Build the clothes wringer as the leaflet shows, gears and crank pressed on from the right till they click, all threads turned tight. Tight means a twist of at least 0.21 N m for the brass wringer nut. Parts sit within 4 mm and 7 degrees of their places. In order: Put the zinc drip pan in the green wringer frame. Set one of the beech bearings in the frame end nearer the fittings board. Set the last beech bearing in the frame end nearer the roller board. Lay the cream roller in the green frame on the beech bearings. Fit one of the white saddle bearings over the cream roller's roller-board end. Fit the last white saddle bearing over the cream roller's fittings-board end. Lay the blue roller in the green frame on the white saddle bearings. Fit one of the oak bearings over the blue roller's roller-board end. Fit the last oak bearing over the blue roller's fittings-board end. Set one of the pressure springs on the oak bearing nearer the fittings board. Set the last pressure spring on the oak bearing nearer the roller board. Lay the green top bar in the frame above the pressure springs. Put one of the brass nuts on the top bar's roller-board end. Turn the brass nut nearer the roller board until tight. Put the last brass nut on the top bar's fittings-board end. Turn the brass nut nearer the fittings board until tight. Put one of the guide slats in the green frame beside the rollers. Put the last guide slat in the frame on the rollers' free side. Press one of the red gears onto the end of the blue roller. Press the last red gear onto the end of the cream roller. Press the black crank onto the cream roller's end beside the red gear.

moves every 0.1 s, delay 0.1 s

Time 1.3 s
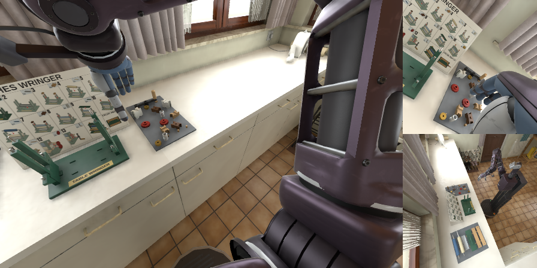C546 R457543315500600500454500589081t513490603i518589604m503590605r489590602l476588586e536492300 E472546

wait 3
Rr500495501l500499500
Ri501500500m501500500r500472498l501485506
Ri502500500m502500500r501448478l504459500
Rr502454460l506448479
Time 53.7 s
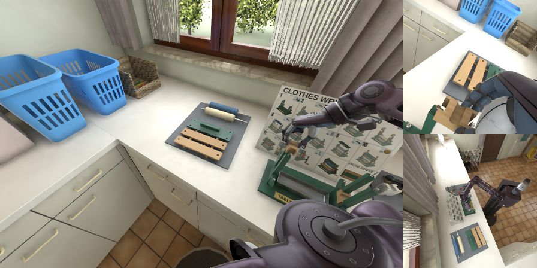C546 R573589325486597478415500553020t511524604i520556605m504556605r492536547l482535543e608541259 E472546

R498504501
R498505500
R498506500
R499506500
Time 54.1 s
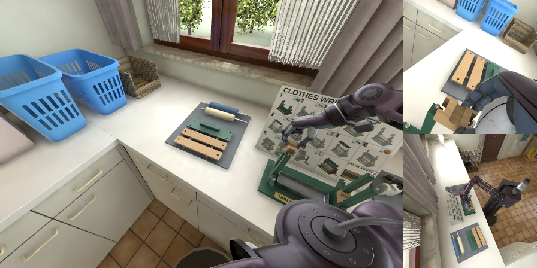C546 R573591325486597478417500555020t511524604i520556605m504556605r492536547l482535543e608541259 E472546

R499506500
R499505500
hold
hold
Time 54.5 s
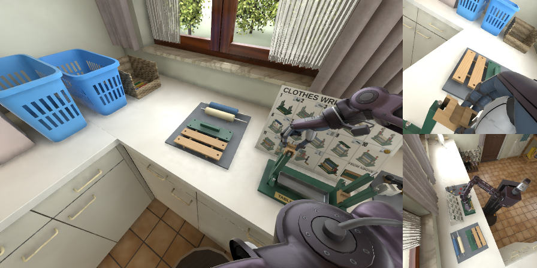C546 R573593325486597478417500555020t512524604i520556605m505556605r492536547l482535543e608541259 E472546

hold
R499505500499500501500t504526489i498486496m500487495
R499510500497500502500t503523491i498488497m500488496
R499513501494500504500t503521492m500489496
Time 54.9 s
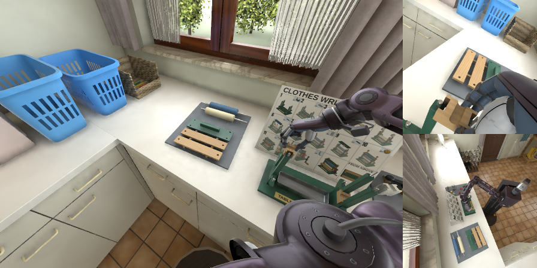C546 R573594325485596477417500555020t512524604i519556605m505556605r492536547l482535543e608542260 E472546

R498513501492500505500t503520493i499489497
R499513501492500505500t502519494m500490496
R499513501491500505500t502518494
R499513501491500505500i499490497
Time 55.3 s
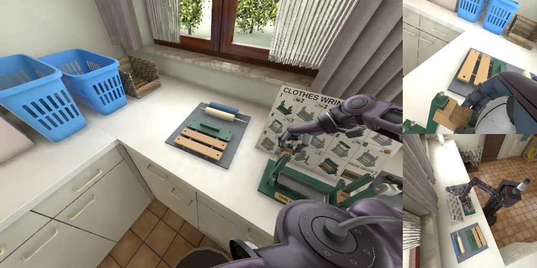C546 R573599325479592468417500555020t512523604i519556605m505556605r492536547l482535543e607544265 E472546

R499514501491500505500t502518494m500491497
R500517501491500505500
R499521501492500505500m500492497
R499527501495500503500
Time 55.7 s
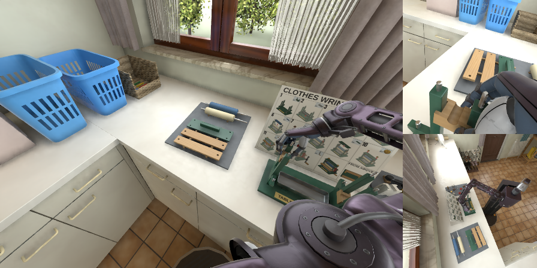C546 R573605325472586457417501555020t512523604i519556605m506556605r492536547l482535543e606547271 E472546

R499533500t502517494
R499533499i499491498
R499529500
R499518500
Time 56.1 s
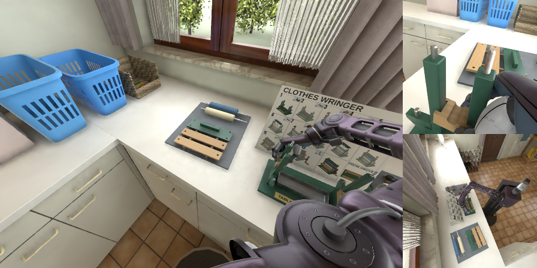C546 R573617325470584455417500555021t512523604i519556606m506556605r492536547l482535543e605550277 E472546

R498508500
hold
hold
hold
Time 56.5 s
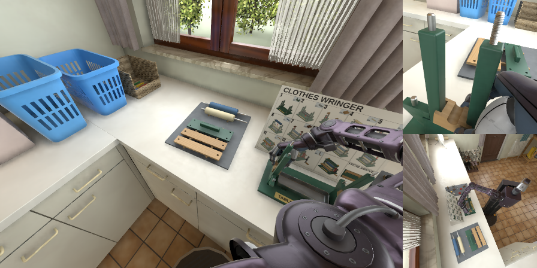C546 R573620325471584455417500555021t512523604i519556606m506556605r492536547l482535543e605551277 E472546

Rt501509498i500496499m500496499
Rt501500500i501500500m500499500
Rt500498500i500502500m500502500
Rt500496500i499504500m500504500
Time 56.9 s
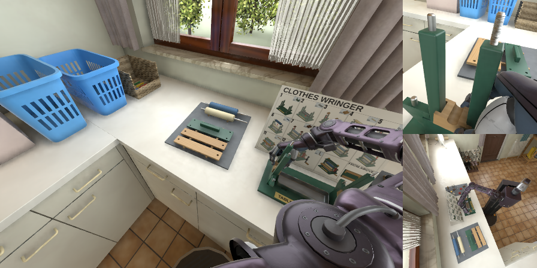C546 R573620325471584455417501555023t512521604i520557606m506557605r492536547l482535543e605550277 E472546

Rt500495500i499506500m500506500r500500501l500500501
Rr500500503l500499503
Ri501502499m499502500r500499504
Rr500498506l501499504
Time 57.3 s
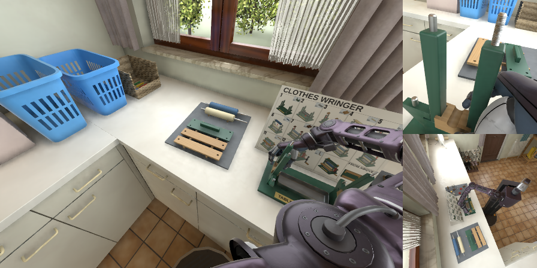C546 R573620325471584455417501555033t512517604i519562606m506562605r492536548l482535544e605550277 E472546

R499491500l500500503
R499475501r500499503
R499457500503500498500r500500502l500500501
R499441499509500495500l501499502
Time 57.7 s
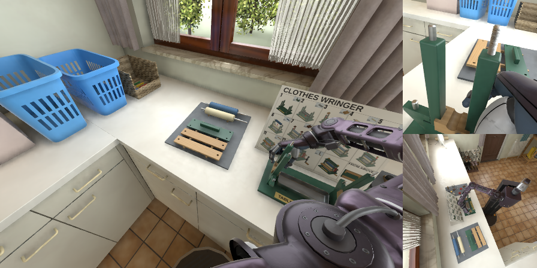C546 R573614325471584455417501555034t512516604i520562605m505563605r492534554l482534548e606548274 E472546

R498435497515500490500r500500501
R497437496521500487500
R496449498520502488500t501492500i500508500m500508500
R496462503514505492500
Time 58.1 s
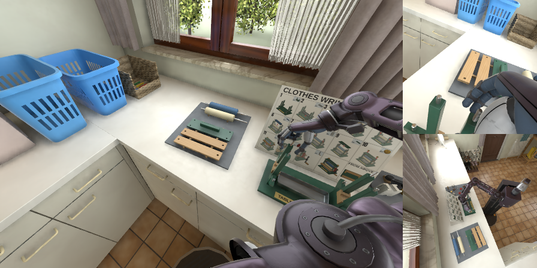C546 R573593325481594471417500555034t512516604i520562605m505563605r492534555l482533550e608542262 E472546

R495476512509511495500
R493489521507519497500
R490498528508526498500
R488502534509531497500
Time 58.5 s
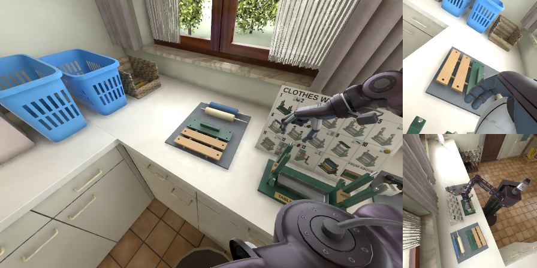C546 R572582330488599488425499566049t513509604i520570605m505570605r492534555l482533550e607538256 E472546

R487504537509532497500
R486507539509530498500
R485509538508527498500e488474529
R484512539508526498500e492494536
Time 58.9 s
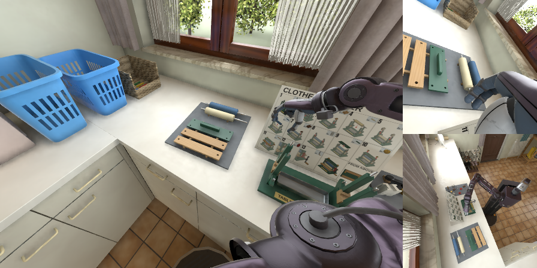C546 R568584344490599504458492590050t513508604i520570605m505570605r492534555l482533550e605529260 E472546

R483514541508525498500e498519540
R484514545509526498500e500540545
R483515552510530498500
R481516557511533497500
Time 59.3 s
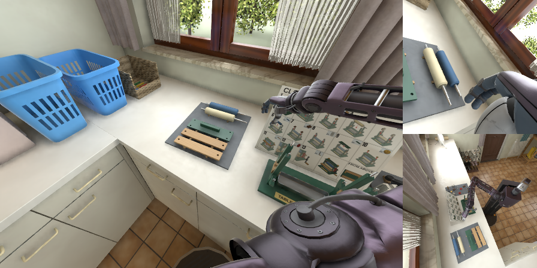C546 R562589362498598518494482598050t513508604i520570605m505570605r492534555l482533550e602538281 E472546

R480518558511535497500
R481517553509532497500
R485514540507525498500
R489511526505517498500e470522531
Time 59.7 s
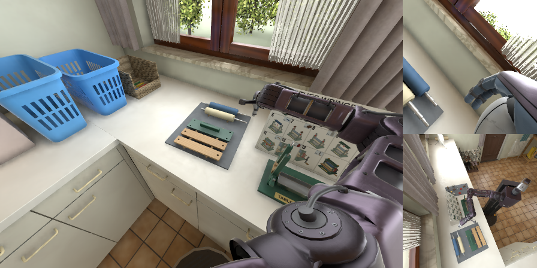C546 R556596384510595528534470589050t513508604i520570605m505571605r492534555l482533550e590563303 E472546

R494505513503510498500e483501518
R497501505502505498500e492495509
hold
hold
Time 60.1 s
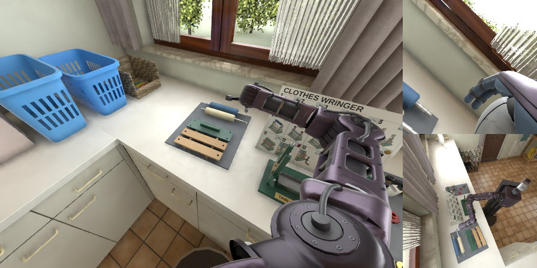C546 R554598389516594530544466583050t513508604i520570605m505571605r492534555l482533550e585564308 E472546

hold
hold
R499499499
R499499498
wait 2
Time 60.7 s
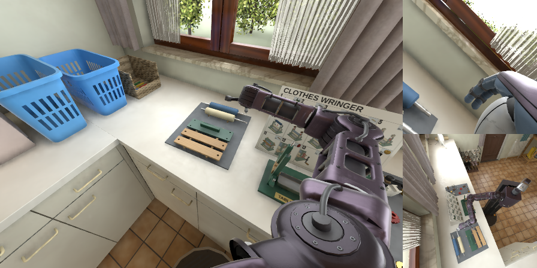C546 R554598389516594530544466583050t513508604i520570605m505571605r492534555l482533550e585564308 E472546

hold
B502502500
B508509500
B517521500
R496499500500500500500 B526533500
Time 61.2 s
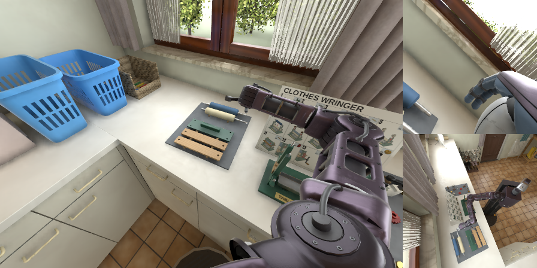C546 R553598389516594530544466583050t513508604i520570605m505571605r492534555l482533550e582564309 E472546

B534541500
B538545501
R499501501 B538546501
B534542500
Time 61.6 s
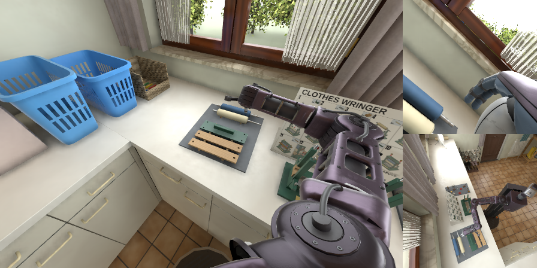C546 R554598389516594530544466583050t513508604i520570605m505571605r492534555l482533550e583564308 E472546

B528534500
B519523500
B509511500
hold
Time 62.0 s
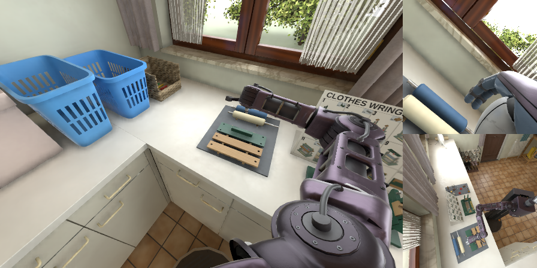C546 R555598389516594530544466583050t513508604i520570605m505571605r492534555l482533550e588563307 E472546

hold
hold
hold
hold
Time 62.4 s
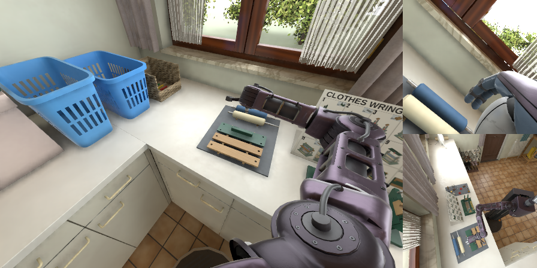C546 R554598389516594530544466583050t513508604i520570605m505571605r492534555l482533550e585564308 E472546

hold
hold
hold
R507507510
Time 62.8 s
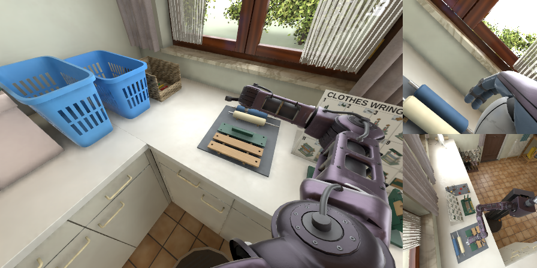C546 R554598389516594530544466583050t513508604i520570605m505571605r492534555l482533550e586564308 E472546

R514516523
R523526536
R527530541
R526530539
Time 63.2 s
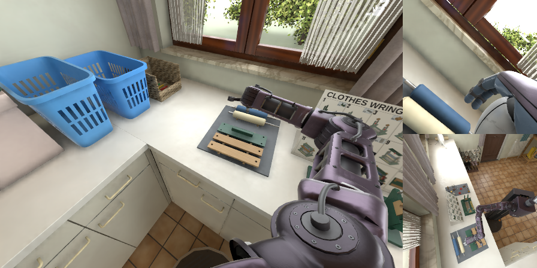C546 R560605399516594530544466583050t513508604i520570605m505571605r492534555l482533550e582567311 E472546

R520526530
R512524518
R505522507
R501515501
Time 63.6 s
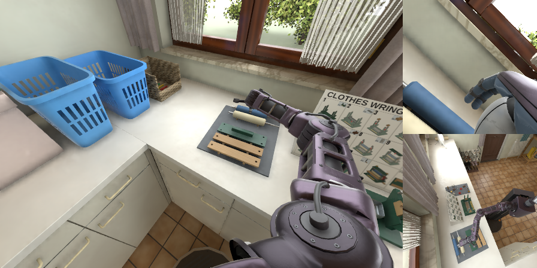C546 R567616409516594530544466583050t513508604i520570605m505571605r492534555l482533550e576572314 E472546

R500506499
hold
hold
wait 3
R500498499
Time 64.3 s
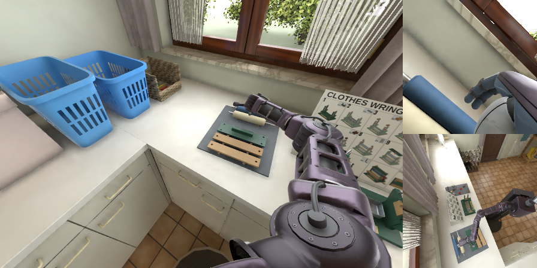C546 R568619410516594530544466583050t513508604i520570605m505571605r492534555l482533550e575573314 E472546

hold
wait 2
R499510499
R498521498
R498528498
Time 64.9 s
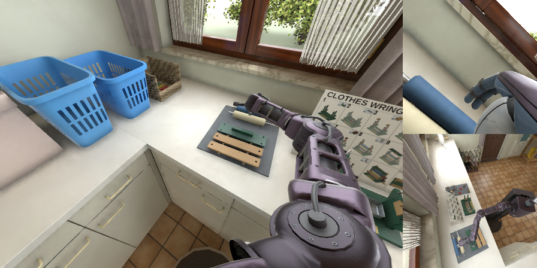C546 R568621410516594530544466583050t513508604i520570605m505571605r492534555l482533550e574575314 E472546

R498527498
R499524499
R499521499t500506500i500494500m500494500
R499513499i500489500m500489500
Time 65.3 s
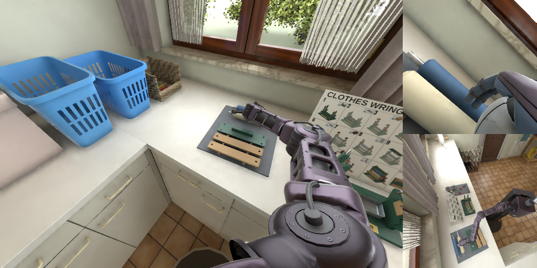C546 R568631410516594530544466583049t513508604i520570605m505570605r492534555l482533550e571579314 E472546

Rt500506500i500495500m500490500
Rt500504500i500501500m500498500
Rt500508500i500498500m500498499
Rt501521496i499490499m500491497r500500498l500500498
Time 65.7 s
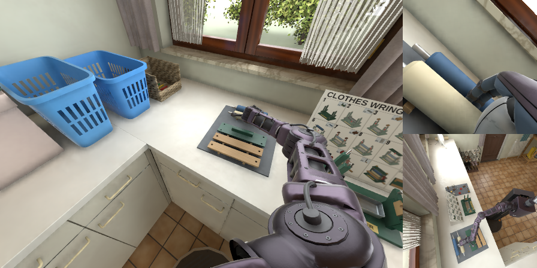C546 R567633410516594530544466583039t513513604i520565605m505564606r492534555l482533550e570580315 E472546

Rt503533490i498483496m499483494
Rt503535487i498482495m499482493r500500497
Rt504536487i498480495m499480493l501500498
Rr500500498
Rr500500498l501500498
Rt504536486m500481493r500500498l500500498
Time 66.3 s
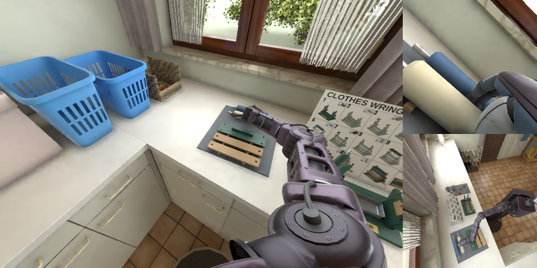C546 R568633410516594530544466583035t513515604i520563605m504563605r492534552l483533547e570580315 E472546

hold
Rt503535487i499482495r500500498l500500498
R499491499t503534488m500482494r500500498e503493501
R499476498
R499460493500499500500t503532489i498484496m499483494r499501498l500501499
R499450482500497500500t503530491i498485497m499485495
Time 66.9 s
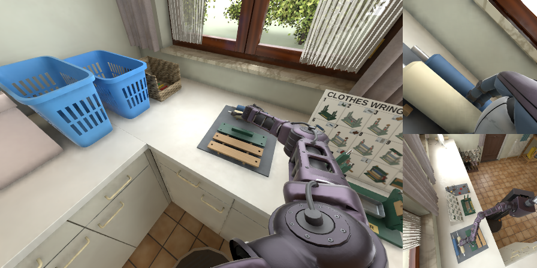C547 R567629409516594530544466583035t513515605i521562605m506563605r492534549l483533544e574576313 E472546

R498445469500495500500t502528491i498486497
R498443459500493500500t502527492m500486495r500501499l500501499
R497443453500492500500t502526493i499487497m499487496
R497444451500492500500r500501499
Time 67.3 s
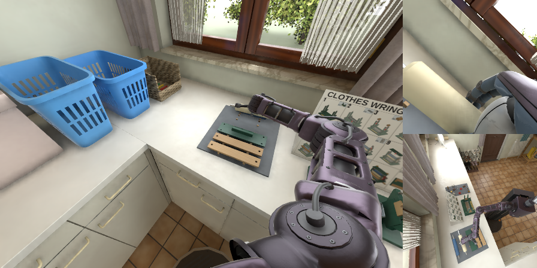C546 R567609398514594531538466586036t513514604i520563605m506563605r491535547l482534543e589564304 E472546

R496445451500492500500t502527492i498486497m499486496l500501500
R496444451500491500500
R496446452500491500500t502529491m500486495
R497447453500492500500t502531490i499485496m500485495
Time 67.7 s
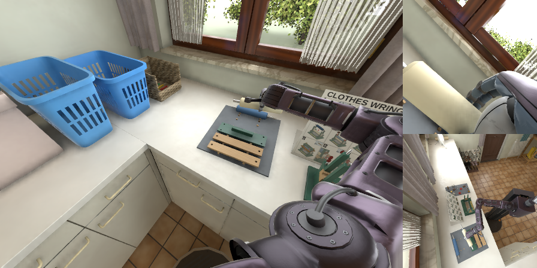C546 R565589380510594533528466590036t513514605i519562605m505562606r492536547l482535543e599550290 E472546

R497454459500493500500
R497463468499495500500e510487474
R497476479499496501500e506495483
R498487491e503497491
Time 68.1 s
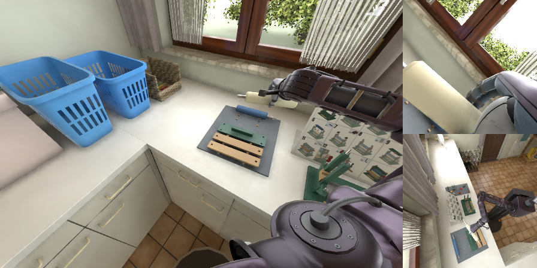C546 R564573366508594533520466592036t513514604i520562605m505562605r492536547l482535543e604544280 E472546

Rt502530491i499486497m500486495
hold
R498498499
Rt503528492i498487497 B499500499
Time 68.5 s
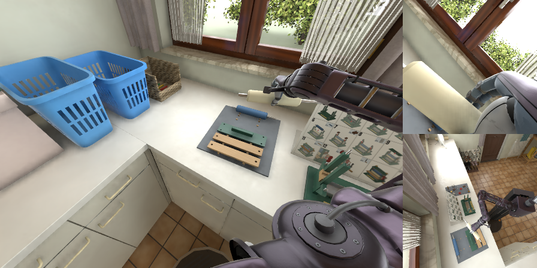C546 R564572364506594533519467592036t512514605i521562605m506562605r492536547l482535543e604543279 E472546

Rt503527492m499487495 B492498491
Ri498488497m499487496 B479494475
B464490458
Rt502528492i499487497 B452488444
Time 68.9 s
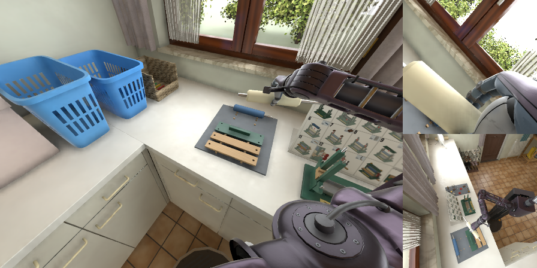C547 R565572364507594532519467592036t514514605i520562605m506562605r492536547l482535543e609543273 E472546

R505496493501500500500t502529491 B444487434
R500497495 B441487432
B443487434
B451489442
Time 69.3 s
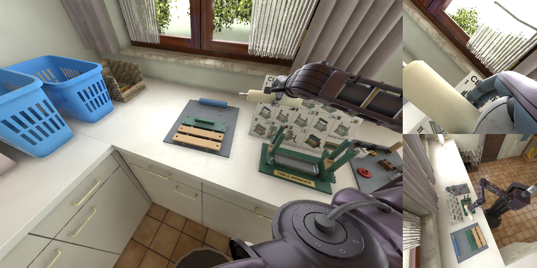C546 R564572364507594533519466592036t513514605i520562605m506562606r492536547l482535543e606543274 E472546

Rt501528492 B463491456
B477495473
hold
hold
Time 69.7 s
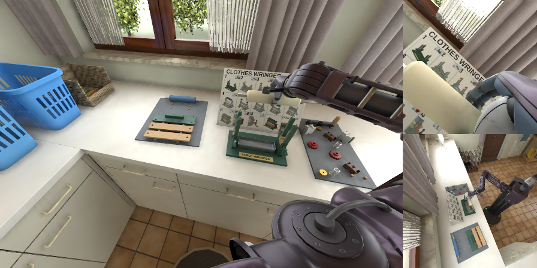C546 R563572365506594533519466592036t512514604i520562605m506562606r492536547l482535543e602544281 E472546

Rt503527492i498488497
hold
hold
hold
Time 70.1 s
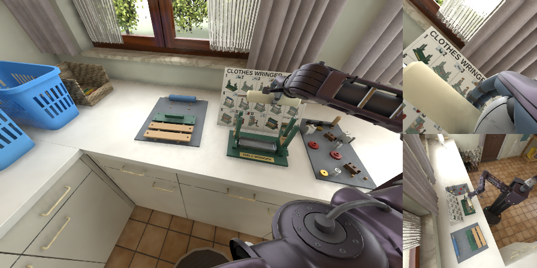C546 R564572364507594533519466592036t513514604i520562605m506562606r492536547l482535543e604543278 E472546

Rt503529491i499486497m499486495
hold
hold
hold
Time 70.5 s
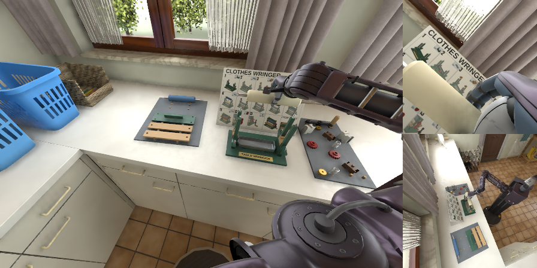C546 R564572364507594533519466592036t513514605i520562605m505562606r492536547l482535543e604543279 E472546

hold
R501511496500501500500
R503525494500502500500
R503537494
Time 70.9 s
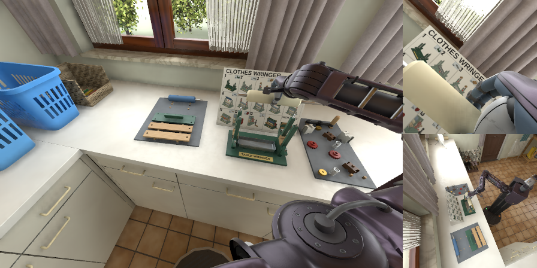C546 R565575364507594533520466592036t513514605i520562605m505562606r492536547l482535543e604543278 E472546

R501538497
R499539498
R498537499t501529492
R498535499
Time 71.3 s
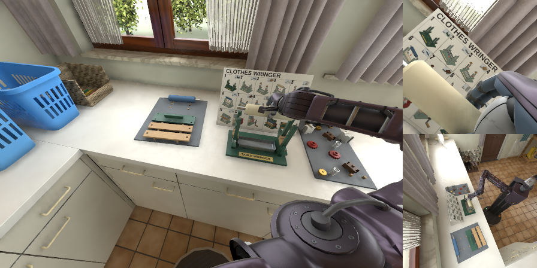C546 R565590363507594533521466592036t513514605i520562605m505562606r492536547l482535543e604544279 E472546

R499534499
R499534498
R499533498t502528492i499487497m500487496
R499530498
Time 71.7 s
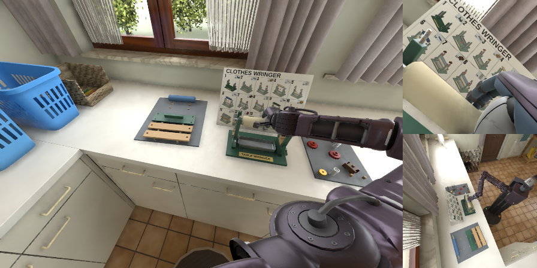C546 R566605363507594533521466592036t512514605i520562605m505562605r492536547l482535543e603547283 E472546

R499525499
R499514499
hold
hold
